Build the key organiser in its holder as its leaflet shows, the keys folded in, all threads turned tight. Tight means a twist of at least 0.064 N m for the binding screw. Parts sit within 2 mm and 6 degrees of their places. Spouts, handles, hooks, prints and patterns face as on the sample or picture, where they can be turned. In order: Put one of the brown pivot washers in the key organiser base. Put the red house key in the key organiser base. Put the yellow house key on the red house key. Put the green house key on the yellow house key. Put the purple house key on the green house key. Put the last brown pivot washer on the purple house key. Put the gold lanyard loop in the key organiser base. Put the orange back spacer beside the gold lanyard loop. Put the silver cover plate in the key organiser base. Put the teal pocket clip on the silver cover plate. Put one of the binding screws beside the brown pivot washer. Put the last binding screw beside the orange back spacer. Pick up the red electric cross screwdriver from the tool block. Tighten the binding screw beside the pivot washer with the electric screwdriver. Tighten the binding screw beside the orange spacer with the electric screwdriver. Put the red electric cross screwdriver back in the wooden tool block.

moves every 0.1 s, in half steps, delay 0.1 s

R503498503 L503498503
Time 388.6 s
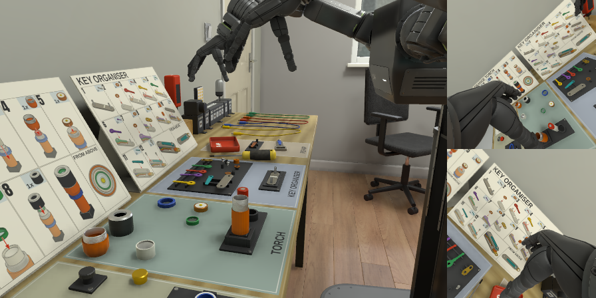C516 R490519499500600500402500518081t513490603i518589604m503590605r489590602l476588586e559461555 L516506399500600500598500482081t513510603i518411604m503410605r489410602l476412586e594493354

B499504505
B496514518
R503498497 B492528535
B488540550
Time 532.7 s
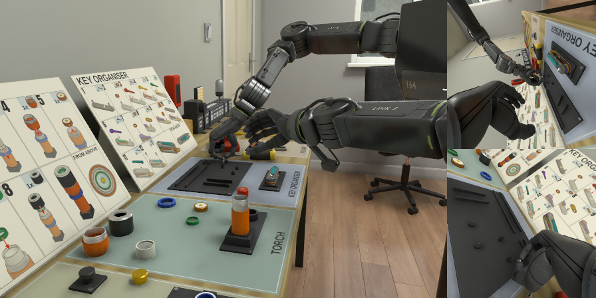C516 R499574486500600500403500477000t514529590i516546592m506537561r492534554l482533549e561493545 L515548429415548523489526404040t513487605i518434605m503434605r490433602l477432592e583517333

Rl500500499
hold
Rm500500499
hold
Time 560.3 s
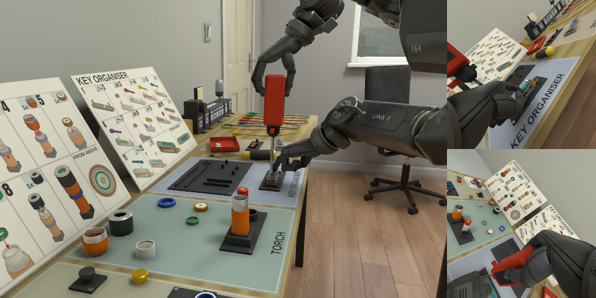C516 R527522440500600503400500494034t520515604i512562605m502560605r490557601l477572593e549442508 L539571440485598512579520442000t527435579i524407602m505466554r492469549l481468546e586523349

R497498506t495545478i505471490r500497500
Li498514504
Rt495545479m502485494
R501498501
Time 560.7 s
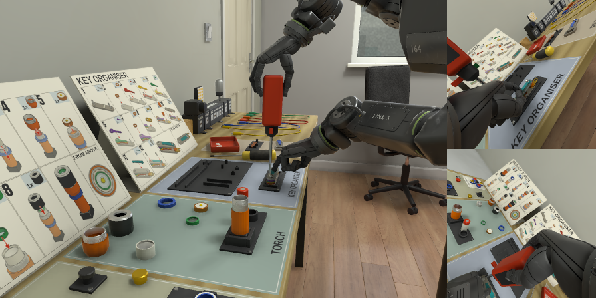C516 R526522441500600503400500494034t517515604i512563605m502561605r489559602l477572593e549442509 L539571440485598512579520442000t527435579i524408602m505466554r492469549l481468546e586523349

hold
Li499513503
hold
R503498500t499546479r501493498
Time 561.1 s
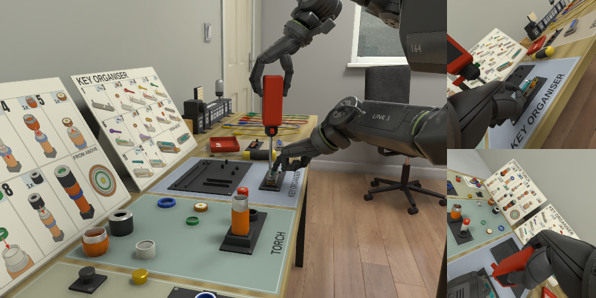C516 R526522441500600503400500494035t513514605i513562605m502561605r489560602l477572593e549442509 L539571440485598512579520442000t527435579i524408602m505466554r492469549l481468546e586523349

R506498500
R506500500
R506502500
R503504500i504472490r500494499
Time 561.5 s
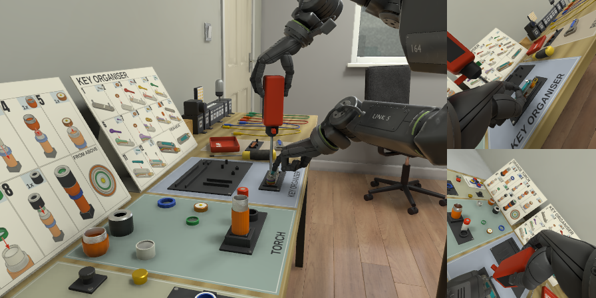C516 R527522441500600503400500494035t510513605i513561605m502561605r490561602l477572593e549442509 L539571440485598512579520442000t527435579i524408602m505466554r492469549l481468546e586523349

hold
R500502500
R500502500t507547479i497476491r500492498
Rt510547479i495478492m500484494
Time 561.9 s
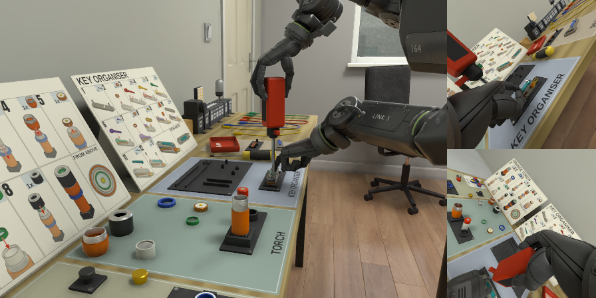C516 R527523441500600503400500494035t504513604i522558605m504562605r491564603l477572593e548443508 L539571440485598512579520442000t527435579i524408602m505466554r492469549l481468546e586523349

hold
Rt512547479i497477491r499492498
hold
Li499511503
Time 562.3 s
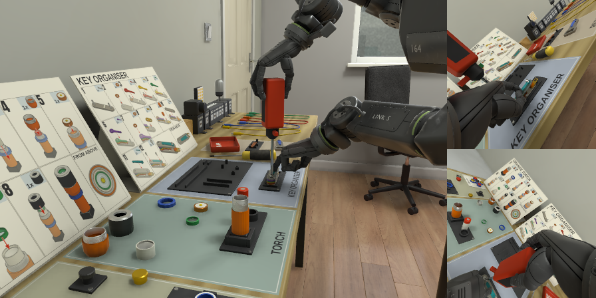C516 R527524441500600503400500494036t508513604i517560606m504562605r490563602l477572593e548443508 L539571440485598512579520442000t527435579i524409602m505466554r492469549l482468546e586523349

hold
R501496501t508544481i500476491m500485494r499494499 Li498510503
R501492501t507542483i500478492m500486495r499495499 Li498509503
R501488499t507540485i499479493m500487495l500502499
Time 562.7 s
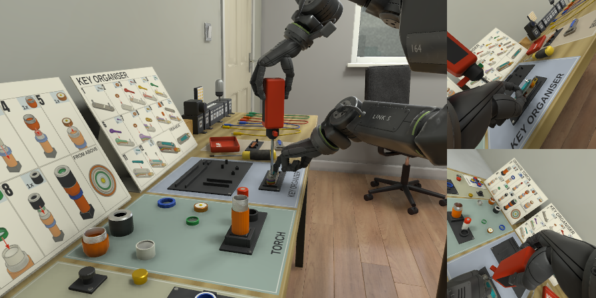C516 R527523441500600503400500494036t511513605i518561606m504561605r490562602l477572593e548443508 L539571440485598512579520442000t527435579i524410602m505466554r492469549l482468546e586523349

R499488496t505538486i499480493 Li499508503
R499492493t505537487i499480494m500488496
Rt503536488 Li499508502
R500498497r500497500
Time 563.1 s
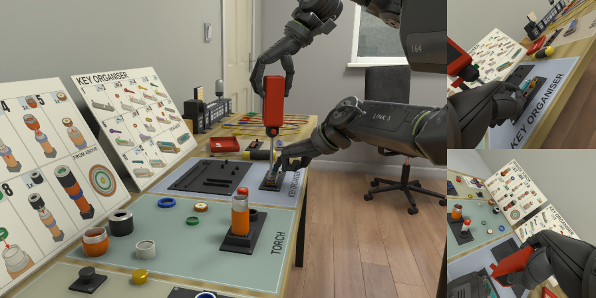C516 R527522440500600503400500494036t514513605i518562605m503561605r490561602l477571593e548443508 L539571440485598512579520442000t527435579i524409603m505466554r492469549l482468546e586523349

Rt502535488
Ri500480494m501489496 Li499507502
Rt501535489
Rr499496499
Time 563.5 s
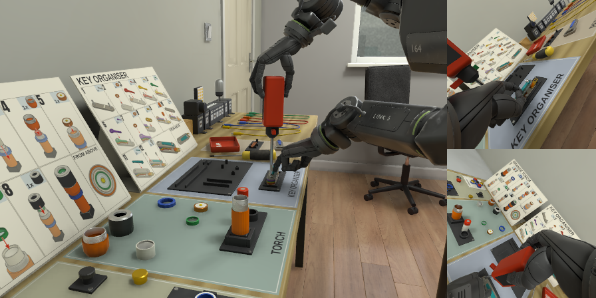C516 R526522440500600503400500494036t514513605i517562605m504561605r490561602l477571593e548443508 L539571440485598512579520442000t527435579i524409602m505466554r492469549l482468546e586522349

hold
Li499507502
R501498504
R503498508 Li500506502
R504498510e504494504
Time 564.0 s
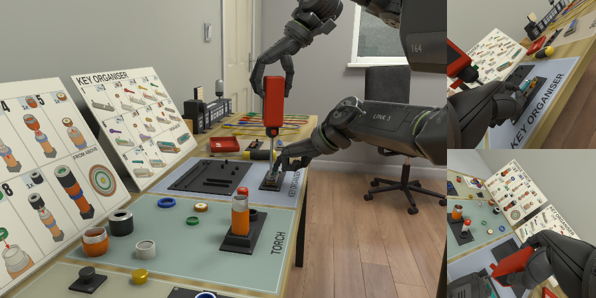C516 R526522440500600503400500494036t513513605i518561605m504561605r489561602l477571593e548443508 L539571440485598512579520442000t527435579i524409602m505466554r492469549l482468546e586523349

R503498508
hold
R501498504
hold
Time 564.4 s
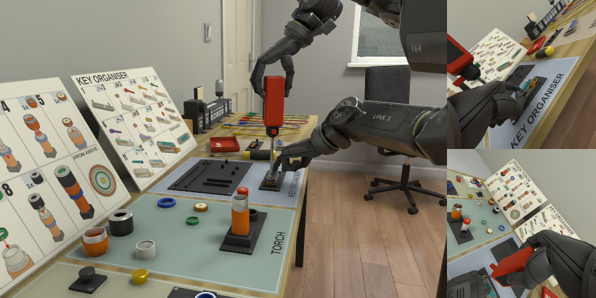C516 R527522441500600503400500494036t513513605i518561605m504561605r489561602l477572593e549442509 L539571440485598512579520442000t527435579i524408602m505466554r492469549l482468546e586523349

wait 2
R503498500 Li499507503
R503500500
R503502497
R501502499 Li499506502
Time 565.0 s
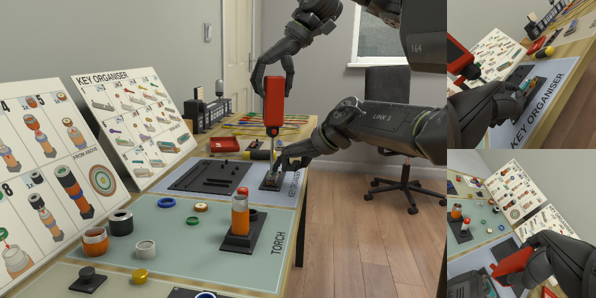C516 R527522441500600503400500494036t513513605i518561605m504561605r489561602l477572593e549442508 L539571440485598512579520442000t527435579i524407602m505466554r492469549l482468546e586523349

R500502500 Li499507502
R501502501
R501502501
hold
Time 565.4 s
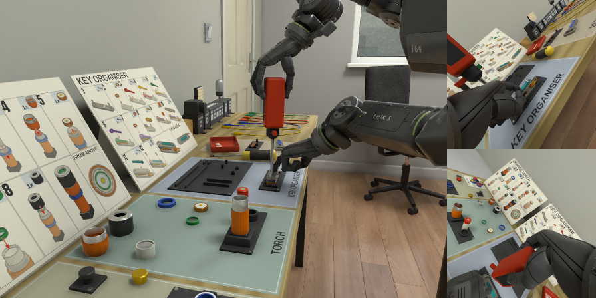C516 R527523441500600503400500494036t513513605i518561605m504561605r489561602l477572592e548443508 L539571440485598512579520442000t527435579i524407602m505466554r492469549l482468546e586523349

hold
hold
R499500496504500499500
R496504490506500497500
R496506490506500497500t500535489r501497500
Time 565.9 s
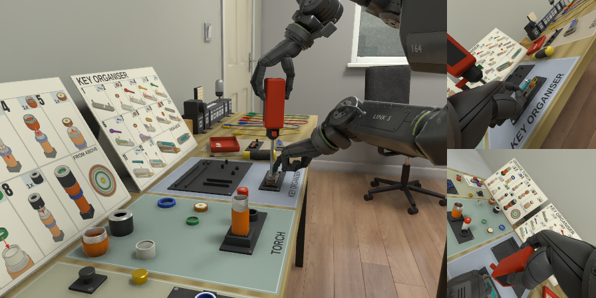C516 R527524441500600504400500494036t513513605i518561605m504561605r489561602l477573592e548443507 L539571440485598512579520442000t527435579i524407602m505466554r492469549l482468546e586523349

R497508494
Li499508502
hold
hold
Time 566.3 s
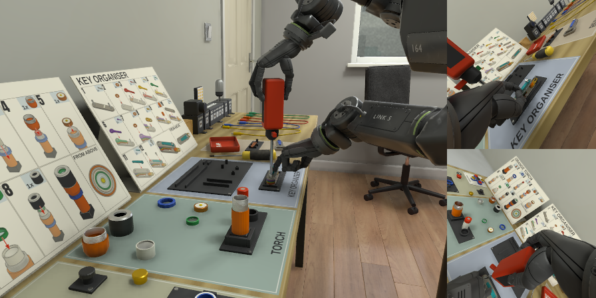C516 R526524440501600506400501494036t511512605i518561605m504561605r490562602l477573592e548443505 L539571440485598512579520442000t527435579i524407602m505466554r492469549l482468546e586523349

hold
Rt504535489i499482495m500489497 Li499509503
hold
R503508503
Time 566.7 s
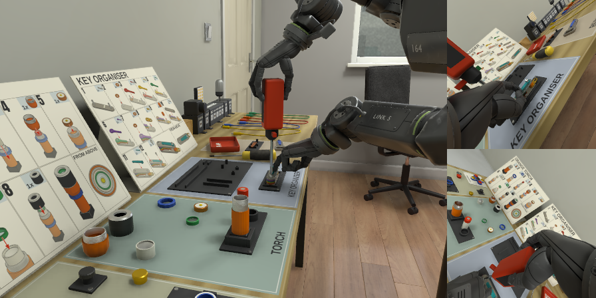C516 R526524440501600506400501494036t511513605i518561605m504561605r490562602l477573592e548443505 L539571440485598512579520442000t527435579i524407601m505466554r492469549l482468546e586523349

hold
hold
Li500509503
hold
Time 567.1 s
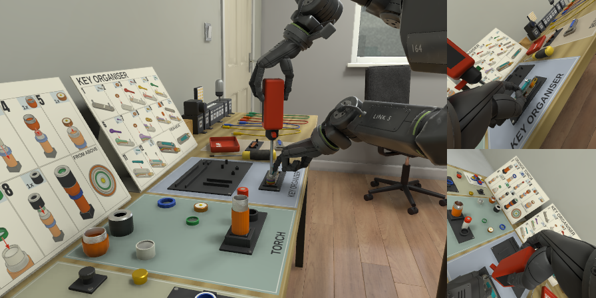C516 R526524440501600506400501494036t512513605i517561605m504561605r490561602l477573592e548443505 L539571440485598512579520442000t527435579i524407601m505466554r492469549l482468546e586523349

hold
hold
hold
R501508501
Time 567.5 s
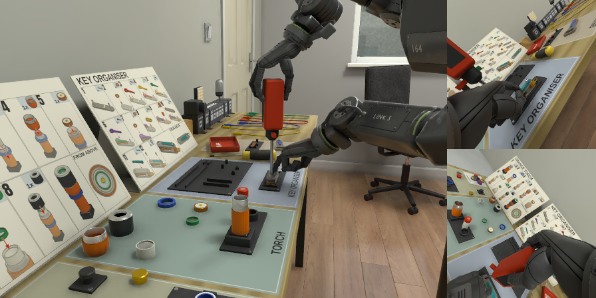C516 R526524440501600506400501494036t512513605i517561605m504561605r490561602l477573592e548443505 L539571440485598512579520442000t527435579i524407602m505466554r492469549l482468546e586523349

Li499510504
hold
hold
Li499508503
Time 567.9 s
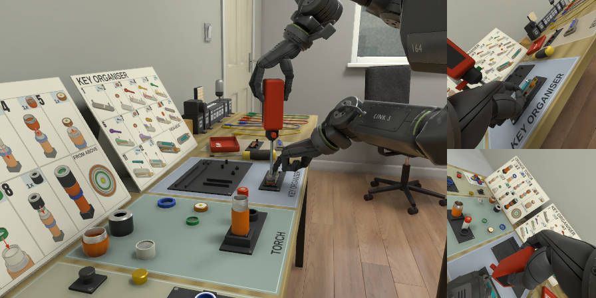C516 R526524440501600506400501494036t512513605i517561605m504561605r490561602l477573592e548443505 L539571440485598512579520442000t527435579i524408602m505466554r492469549l482468546e586523349

hold
hold
hold
Li499509503
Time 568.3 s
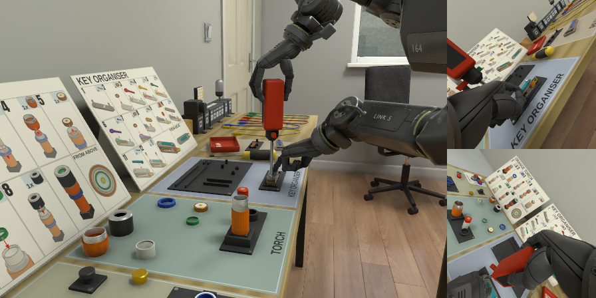C516 R526524440501600506400501494036t512513605i517561605m504561605r490561602l477573592e548443505 L539571440485598512579520442000t527435579i524408603m505466554r492469549l482468546e586523349

Li499509502
hold
Li499508502
Li499509502
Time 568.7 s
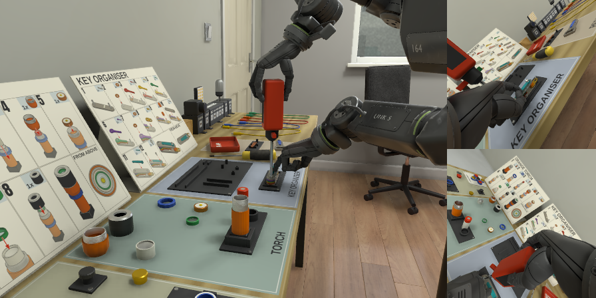C516 R526524440501600506400501494036t512513605i517561605m504561605r490561602l477573592e548443505 L539571440485598512579520442000t527435579i524408602m505466554r492469549l482468546e586523349

hold
hold
Li499510503
hold
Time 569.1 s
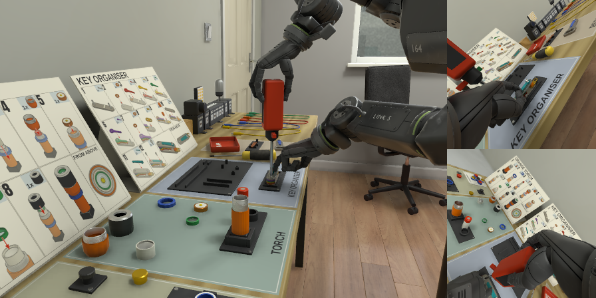C516 R526524440501600506400501494036t512513605i517561605m504561605r490561602l477573592e548443505 L539571440485598512579520442000t527435579i524408601m505466554r492469549l482468546e586523349

Rt504535489r499496499
hold
hold
Li499511503
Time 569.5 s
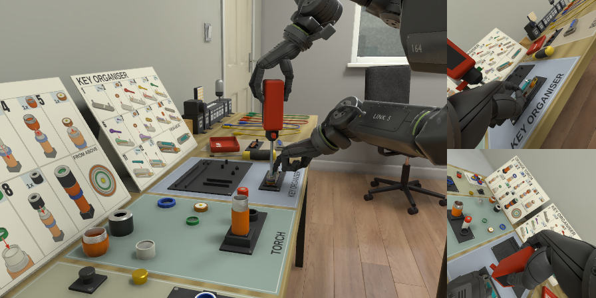C516 R526524440501600506400501494036t513513605i517561605m504561605r489561602l477573592e548443505 L539571440485598512579520442000t527435579i524408602m505466554r492469549l482468546e586523349

hold
hold
hold
Li498511504
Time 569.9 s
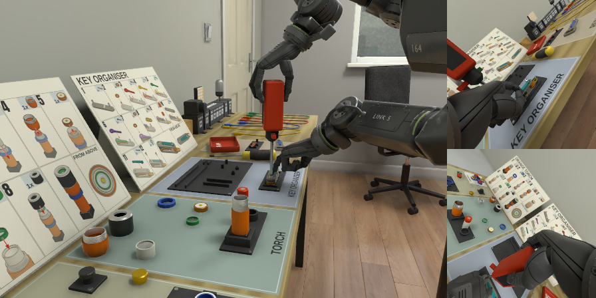C516 R526525440501600506400501494036t513513605i517561605m504561605r489561602l477573592e548443505 L539571440485598512579520442000t527435579i524408602m505466554r492469549l482468546e586523349

Li498510504
hold
hold
Li499509503
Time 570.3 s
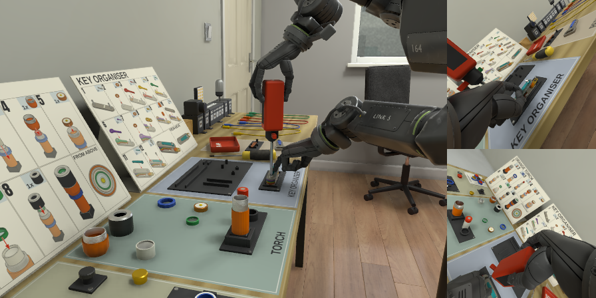C516 R526525440501600506400501493036t512513605i517561605m504561605r489562602l477573592e547443505 L539571440485598512579520442000t527435579i524408603m505466554r492469549l482468546e586523349

hold
Li499510503
hold
Li499510502
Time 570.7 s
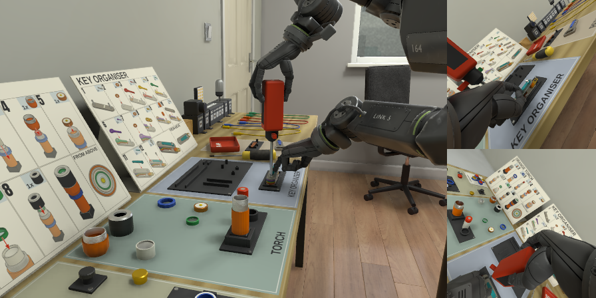C516 R526525440501600506400501493036t511513605i517561605m504562605r489562602l477573592e548443505 L539571440485598512579520442000t527435579i524408603m505466554r492469549l482468546e586523349

hold
Li499508502
Rt507535489r500496499
Li498508502
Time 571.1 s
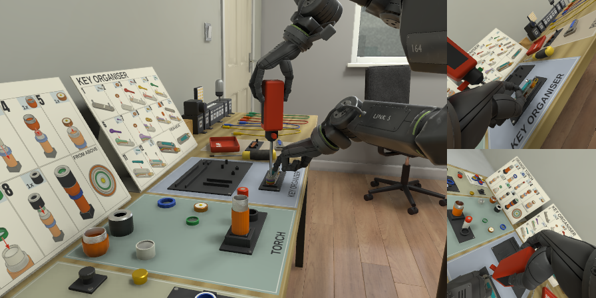C516 R526525440501600506400501493036t510513604i517561605m504562605r489563602l477573592e548443505 L539571440485598512579520442000t527435579i524409602m505466554r492469549l482468546e586523349

hold
R501504504
Rt509535489
hold
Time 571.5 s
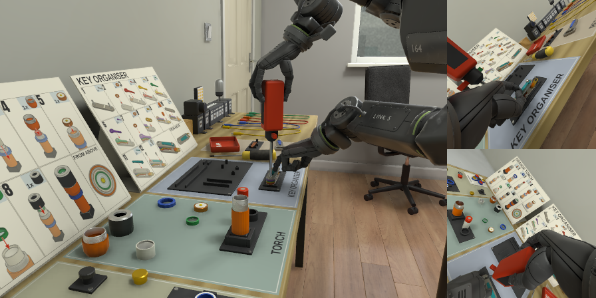C516 R526525440501600506400501493036t510513604i517561605m504562605r489563602l477573592e548443505 L539571440485598512579520442000t527435579i524408602m505466554r492469549l482468546e586523349

hold
Li498508503
R501504501
hold
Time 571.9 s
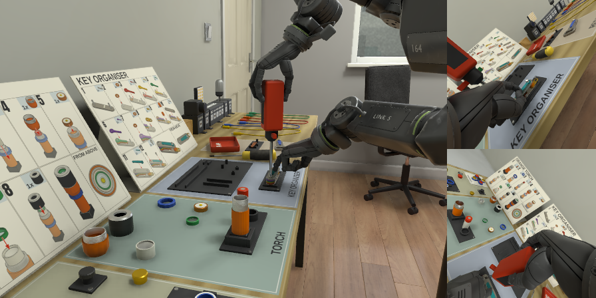C516 R526525440501600506400501493036t511513605i517561605m504562605r489563602l477573592e548443506 L539571440485598512579520442000t527435579i524408602m505466554r492469549l482468546e586523349

hold
Li499508503
hold
hold
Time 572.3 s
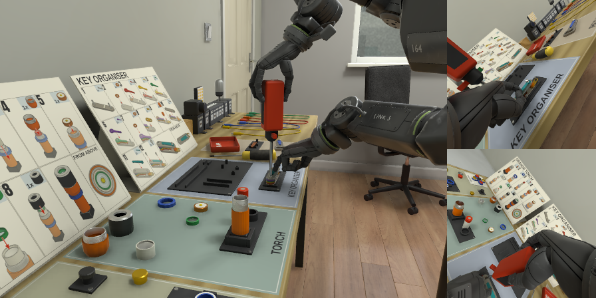C516 R526525440501600506400501493036t511513605i517561605m504562605r489563602l477573592e548443505 L539571440485598512579520442000t527435579i524408602m505466554r492469549l482468546e586522349

Rt510535489
hold
Li499507502
hold
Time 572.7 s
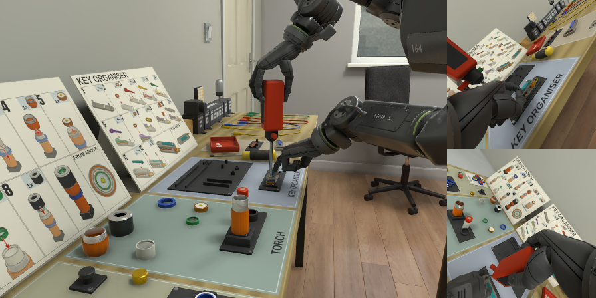C516 R526525440501600506400501493036t512513605i517561605m504562605r489563602l477573592e548443505 L539571440485598512579520442000t527435579i524408602m505466554r492469549l482468546e586522349

hold
hold
Rt504535489m499490497
hold
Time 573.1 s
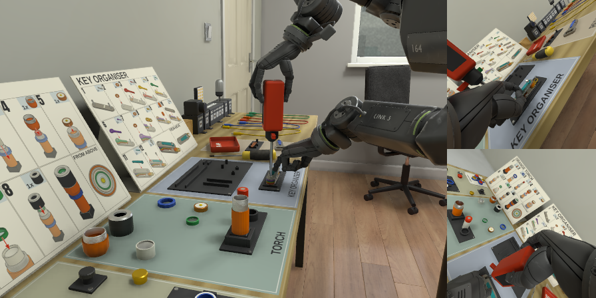C516 R526525440501600506400501493036t516513605i517561605m504561605r489561602l477573592e547443505 L539571440485598512579520442000t527435579i524408602m505466554r492469549l482468546e586523349

hold
hold
Rt504535489r500498500 Li498506502
hold
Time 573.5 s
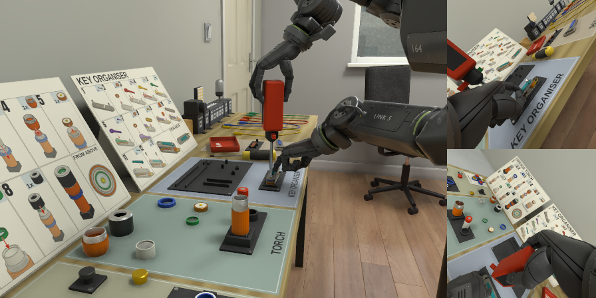C516 R526525440501600506400501493036t514513605i517561605m503561605r489561602l477573592e547443505 L539571440485598512579520442000t527435579i524408602m505466554r492469549l482468546e586523349

hold
hold
hold
hold
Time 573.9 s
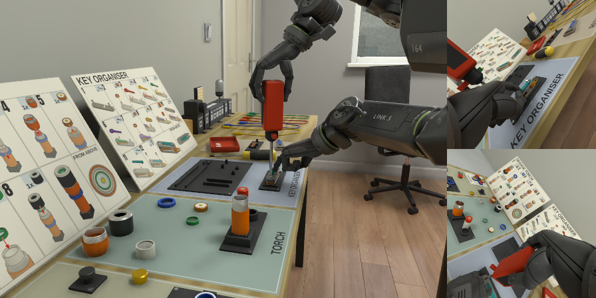C516 R526525440501600506400501493036t512513605i517561605m503562605r489562602l477573592e547443505 L539571440485598512579520442000t527435579i524408602m505466554r492469549l482468546e586523349

hold
Li499506502
hold
hold
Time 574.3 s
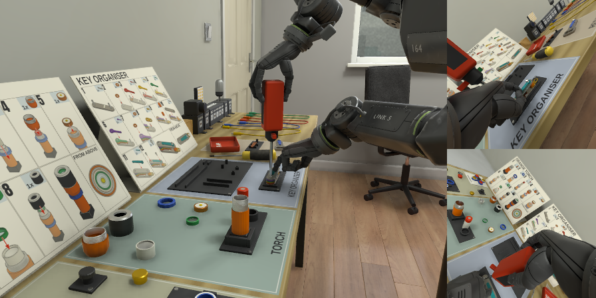C516 R526525440501600506400501493036t512513605i517561605m503562605r489562602l477573592e548443505 L539571440485598512579520442000t527435579i524408602m505466554r492469549l482468546e586522349

hold
hold
R503498503500498500500
R503494503500494500500
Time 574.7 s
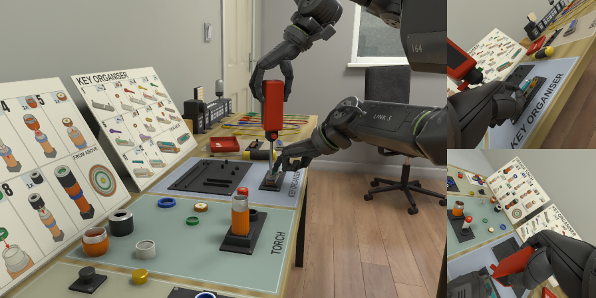C516 R526525440501600506400501493036t512513605i517561605m503562605r489563602l477573592e548443505 L539571440485598512579520442000t527435579i524408602m505466554r492469549l482468546e586522349

R503492503500486500500
R503492503500480500500
R504494501500472500500
R503494500500466500500i500480494m501489496r500496499e508496525
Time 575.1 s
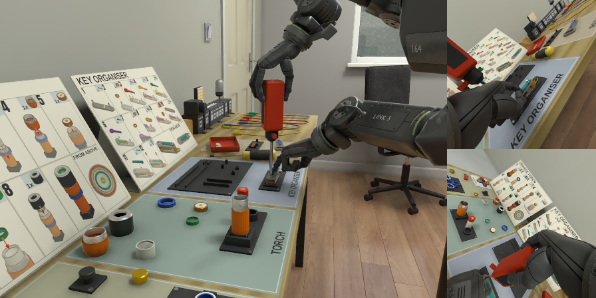C516 R526524440501600506401501486036t514513605i517562605m502562605r489562602l477573592e548443507 L539571440485598512579520442000t527435579i524408602m505466554r492469549l482468546e586523349

R504494501500462500500
R504494501500460500500
R504496501500460500500t500534489r500498500
R503498500500462500500
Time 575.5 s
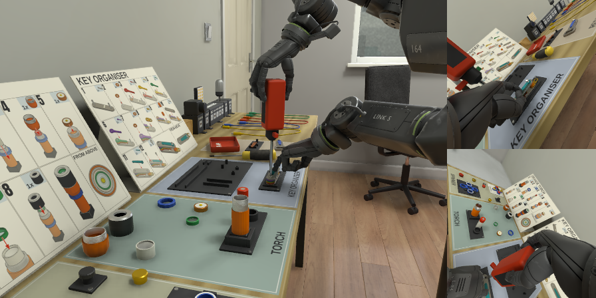C516 R527524440499600506406501467036t517513605i517562606m503561605r489560602l477573592e549443512 L539571440485598512579520442000t527435579i524408602m505466554r492469549l482468546e586523349

R503498500500472500500
R503496500t498534489r500497500
hold
hold
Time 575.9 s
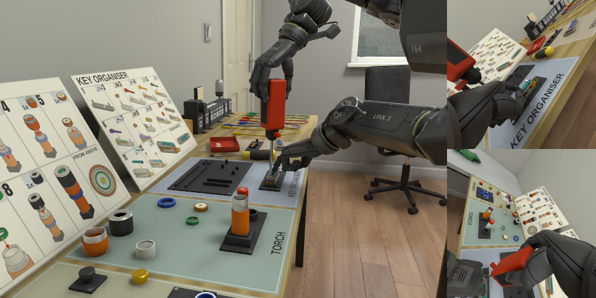C516 R527524440498600506413501451036t516513605i517562606m503561605r489560602l477573592e550444516 L539571440485598512579520442000t527435579i524408602m505466554r492469549l482468546e586523349

R501498501
hold
hold
R501492501t498534489r500496499e503490497
R500484503e506486500 Li499505502
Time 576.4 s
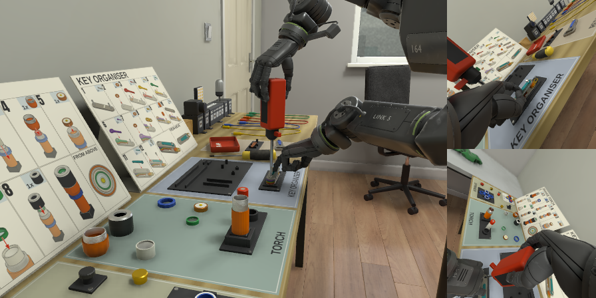C516 R527524440498600506413501450036t515513605i517562606m503561605r489560603l477573592e550444516 L539571440485598512579520442000t527435579i524408602m505466554r492469549l482468546e586523349

R493478513500508500500e510484507
R486474525500516500500e514486517
R479476544500528500500e516488524
R479480558500536500500e517490528
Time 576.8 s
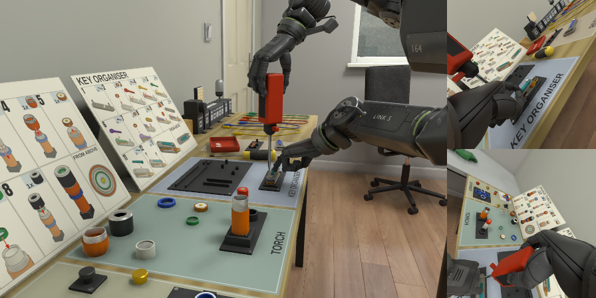C516 R525520443499600506410502457036t513513605i517562605m503561605r489561603l477573592e552441518 L539571440485598512579520442000t527435579i524407602m505466554r492469549l482468546e586523349

R494490562500544500500e514494525 Li499506502
R515500561500548500500e511496520
R531506548500544500500e507498510
R537508537500536500500e503498503 Li499506502
